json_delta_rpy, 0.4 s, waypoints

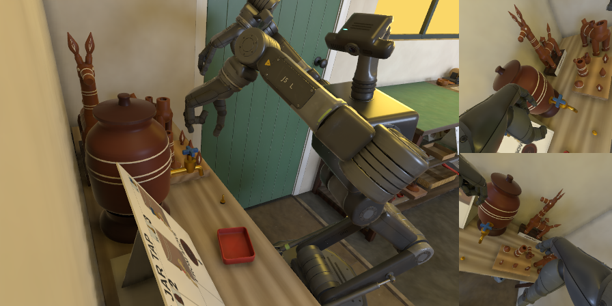R 449 -130 341, 0 0 -100, 100 0 0, 96, tips 15 -12 123, 21 106 124, 4 106 125, -13 107 122, -28 104 102. L 534 119 276, 0 1 -100, -94 34 0, 29, tips 15 -16 124, 15 -76 125, 6 -44 74, -10 -40 66, -21 -39 60. Camera 623 737 596, -21 -83 -52, -98 20 9

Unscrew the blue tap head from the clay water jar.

{"right": {"position": {"x": 0.3, "y": -0.6, "z": -0.1}, "rotation": {"roll": 0.1, "pitch": 0.0, "yaw": 0.0}}, "left": {"position": {"x": 22.1, "y": -55.5, "z": -40.0}, "rotation": {"roll": -0.2, "pitch": -0.2, "yaw": -7.3}, "grip": 0.15, "thumb": {"thumb_x": 0.0, "thumb_y": -5.8, "thumb_z": 0.0}, "index": {"index_x": 0.1, "index_y": 5.1, "index_z": 0.0}, "middle": {"middle_x": 0.0, "middle_y": 0.0, "middle_z": -1.0}, "ring": {"ring_x": 0.0, "ring_y": -1.0, "ring_z": 0.0}, "little": {"little_x": 0.0, "little_y": 0.0, "little_z": -2.0}}}
